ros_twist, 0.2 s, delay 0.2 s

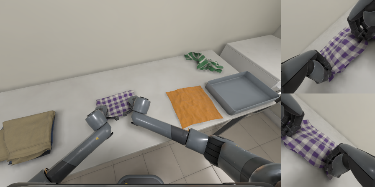R 544 51 818, 3 2 -100, 93 37 4, 0, tips 17 44 121, 24 58 124, 6 58 124, -13 54 121. L 481 213 818, 3 3 -100, -96 -26 -3, 0, tips 17 -45 121, 24 -57 124, 6 -56 124, -13 -52 121. Base. Head 0 52. Camera 125 0 1504, 62 0 -78, 0 -100 0

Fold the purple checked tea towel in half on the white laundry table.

right_twist: {linear: {x: 0.018, y: 0.007, z: 0.087}, angular: {x: 0.00, y: 0.00, z: 0.00}}
right_gripper: {position: 0.000}
right_thumb: {thumb_x: 0.000, thumb_y: 0.000, thumb_z: 0.000}
right_index: {index_x: 0.000, index_y: 0.000, index_z: 0.000}
right_middle: {middle_x: 0.000, middle_y: 0.000, middle_z: 0.000}
right_ring: {ring_x: 0.000, ring_y: 0.000, ring_z: 0.000}
left_twist: {linear: {x: 0.020, y: 0.009, z: 0.086}, angular: {x: 0.00, y: 0.00, z: 0.00}}
left_gripper: {position: 0.000}
left_thumb: {thumb_x: 0.000, thumb_y: 0.000, thumb_z: 0.000}
left_index: {index_x: 0.000, index_y: 0.000, index_z: 0.000}
left_middle: {middle_x: 0.000, middle_y: 0.000, middle_z: 0.000}
left_ring: {ring_x: 0.001, ring_y: 0.005, ring_z: 0.000}
cmd_vel: {linear: {x: 0.000, y: 0.000}, angular: {z: 0.00}}
head: {pan: 0.00, tilt: 0.00}
